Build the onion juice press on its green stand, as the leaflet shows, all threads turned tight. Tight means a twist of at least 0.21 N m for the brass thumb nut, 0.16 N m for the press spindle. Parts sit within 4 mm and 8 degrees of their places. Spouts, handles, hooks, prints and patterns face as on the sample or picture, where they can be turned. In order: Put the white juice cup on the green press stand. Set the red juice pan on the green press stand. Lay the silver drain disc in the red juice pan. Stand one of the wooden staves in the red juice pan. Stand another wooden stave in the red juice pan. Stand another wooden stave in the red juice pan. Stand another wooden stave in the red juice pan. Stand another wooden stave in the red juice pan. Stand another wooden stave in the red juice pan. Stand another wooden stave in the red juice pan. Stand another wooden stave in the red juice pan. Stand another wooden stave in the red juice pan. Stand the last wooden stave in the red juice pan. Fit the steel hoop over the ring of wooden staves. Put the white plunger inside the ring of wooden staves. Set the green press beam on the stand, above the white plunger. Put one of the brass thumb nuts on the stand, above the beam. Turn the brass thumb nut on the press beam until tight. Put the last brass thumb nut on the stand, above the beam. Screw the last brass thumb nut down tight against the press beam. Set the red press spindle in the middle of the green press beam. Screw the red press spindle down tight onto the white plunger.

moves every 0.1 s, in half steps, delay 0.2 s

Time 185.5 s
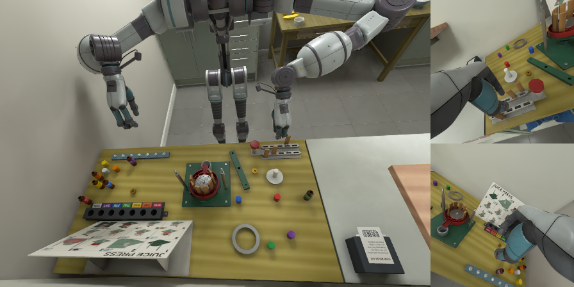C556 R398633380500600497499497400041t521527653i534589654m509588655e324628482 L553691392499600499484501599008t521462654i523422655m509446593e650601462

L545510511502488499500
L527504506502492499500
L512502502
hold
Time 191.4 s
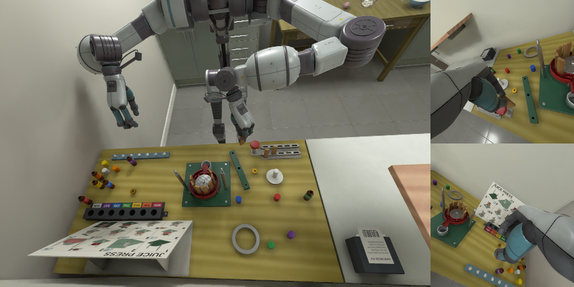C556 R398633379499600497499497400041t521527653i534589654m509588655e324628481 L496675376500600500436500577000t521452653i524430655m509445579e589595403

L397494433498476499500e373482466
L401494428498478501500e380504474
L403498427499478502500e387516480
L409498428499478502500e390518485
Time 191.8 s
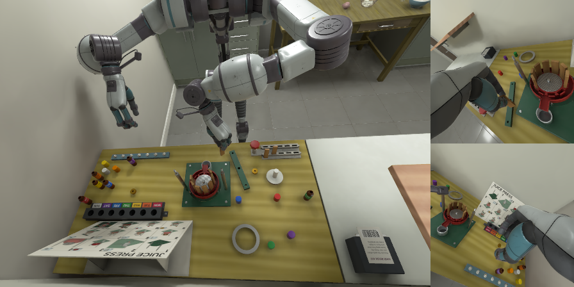C556 R398633380499600497499497400041t521527653i534589654m509588655e324628482 L476675364501600500425500566000t521452653i524430655m509445579e561590394

L414496432498480501500e394516493
L428500442498484499500e406516499
L443504453498488499500e424516502
L467514471498492501500e453518503
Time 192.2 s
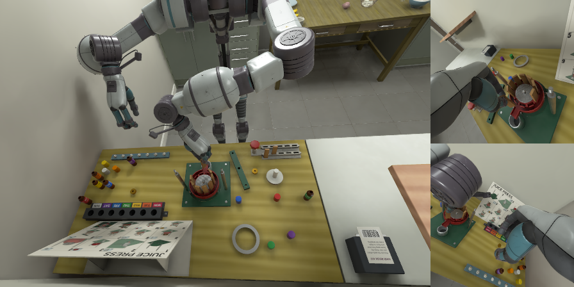C556 R398633379499600497499497400041t521527653i534589654m509588655e324628482 L457674349500600501415500553000t521452653i524430655m509445579e538593392

L488524486e479518502
L500520494
hold
hold
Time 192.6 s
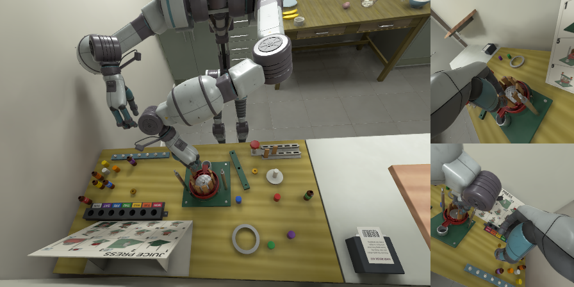C556 R398633379500600497499497400041t521527653i534589654m509588655e324628482 L450678344500600500413500548000t521452653i524430655m509445579e531596393

hold
hold
hold
L500502500
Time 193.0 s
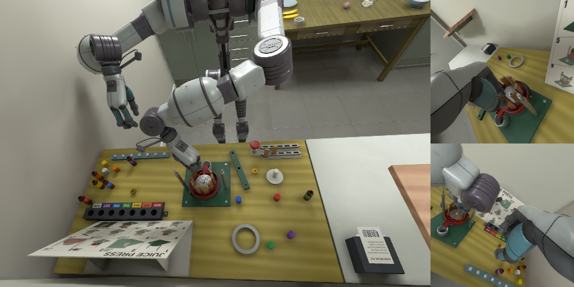C556 R398633379500600497499497400041t521527653i534589654m509588655e324628482 L450678344500600500413500549000t521452653i524430655m509445579e531597393

L501504498
hold
hold
hold
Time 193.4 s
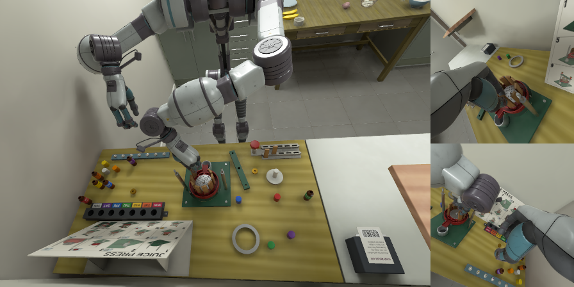C556 R398633379500600497499497400041t521527653i534589654m509588655e324628482 L450679344500600500413500549000t521452653i524430655m509445579e531597393

L498504501497494495500
L498506501495492488500e472518504
L498506501497494491500
hold
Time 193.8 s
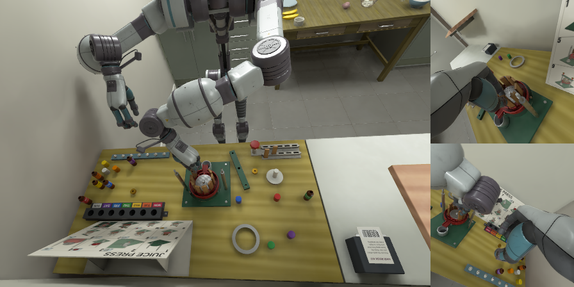C556 R398633380500600497499497400041t521527653i534589654m509588655e324628482 L450679344504600498411504546000t521452653i524430655m509445579e528599393

hold
hold
hold
hold
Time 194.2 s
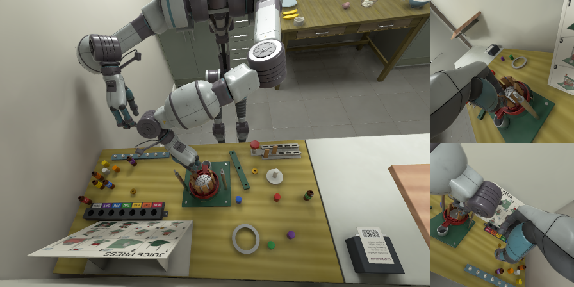C556 R398633379500600497499497400041t521527653i534589654m509588655e324628482 L450679344505600498411506545000t521452653i524430655m509445579e527599393

L498502499
L498506499500504500500
L498510499
L500510500
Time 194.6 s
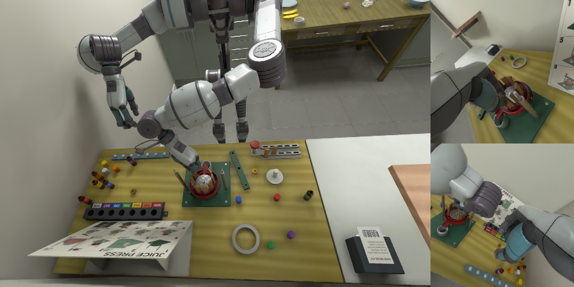C556 R398633379500600497499497400041t521527653i534589654m509588655e324628482 L450680344505600498411506546000t521452653i524430655m509445579e527600393

L500510500
L500512500
L500512500
L500510500e502518501
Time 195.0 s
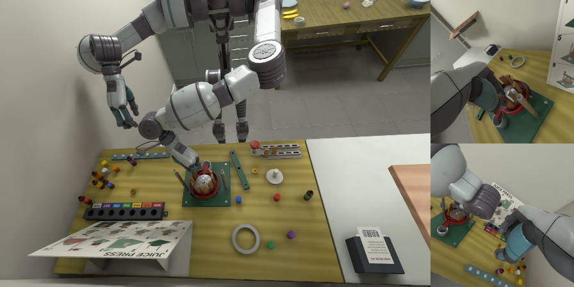C556 R398633379500600497499497400041t521527653i534589654m509588655e324628482 L450683344505600498412506547000t521452653i524430655m509445579e527601394

L501510498e504520501
L502512499
L500508500
hold
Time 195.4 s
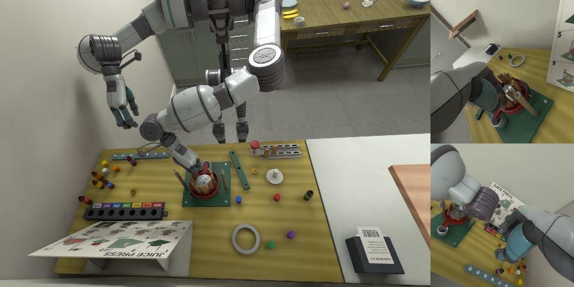C556 R398633379500600497499497400041t521527653i534589654m509588655e324628482 L450685343505600497412506547000t521452653i524430655m509445579e527604394

hold
L500494500
hold
R500498500 L501496498
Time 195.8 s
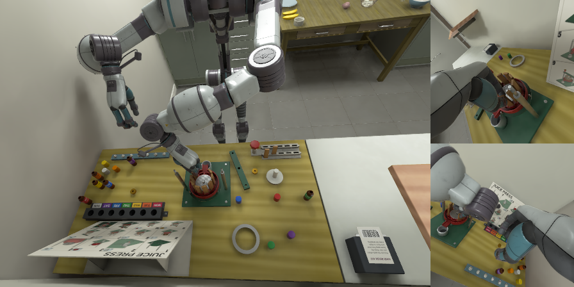C556 R398633379500600497499497400041t521527653i534589654m509588655e324628482 L450684344505600497412506547000t521452653i524430655m509445579e527604394

hold
hold
hold
L500496500t501493498i501508498
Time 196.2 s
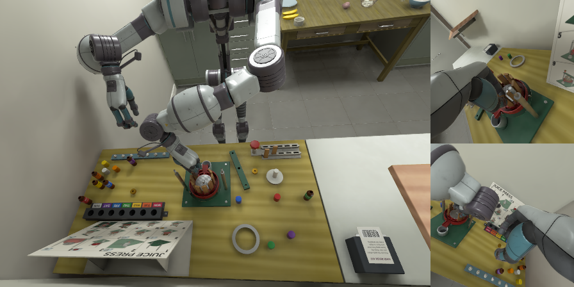C556 R398633380500600497499497400041t521527653i534589654m509588655e324628482 L450684343505600497412506547000t521452653i524430655m509445579e527604394

L500494500t500499500i500501500
Lt500501500i500499500
hold
Lt500501499i500499499
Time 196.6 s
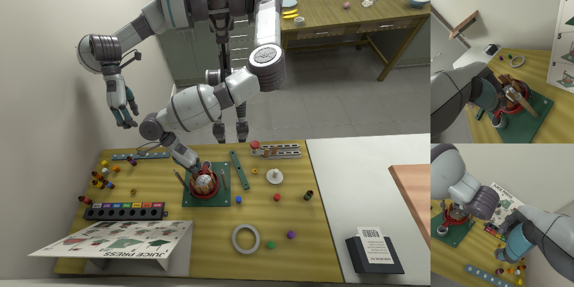C556 R398633380500600497499497400041t521527653i534589654m509588655e324628482 L450683343505600497412506547000t521453653i524428655m509445579e527604394

Lt500501500
Lt500504500i499496500
hold
Lt501504500i500498500m500500502
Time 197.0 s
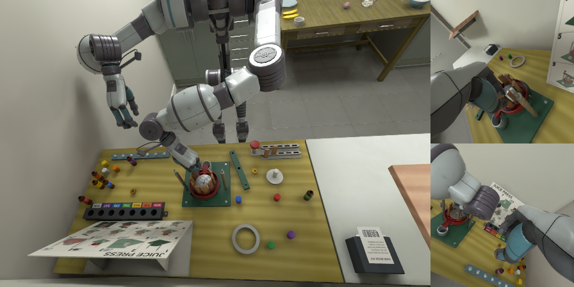C556 R398633380500600497499497400041t521527653i534589654m509588655e324628482 L450683343505600498412506547000t521455653i524427654m509445579e527604394

Lm500503505
Lm500501508
Lm500500505
Lm500500503
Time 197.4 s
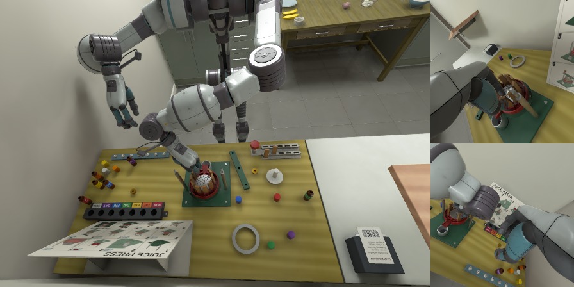C556 R398633380500600497499497400041t521527653i534589654m509588655e324628482 L450683343505600498412506547003t521459653i524425654m509447584e527604394

Lm500500503
L500492500t500503500i500497500
L500472500m500500503
L512462510500506500500i499498500m500500503e520462496
